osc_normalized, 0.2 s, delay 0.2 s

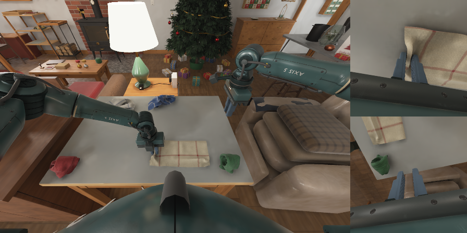R 489 -213 972, 0 0 -100, 100 1 0, 18. L 423 97 773, 0 -6 -100, 1 -100 6, 12. Base. Head 0 45. Camera 110 0 1321, 71 0 -71, 0 -100 0

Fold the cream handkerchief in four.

[0.000, 0.000, 0.000, 0.000, 0.000, 0.000, 0.68, 0.000, -0.003, 0.001, -0.004, -0.004, -0.002, 0.95, 0.000, 0.000, 0.000, 0.000, 0.000]
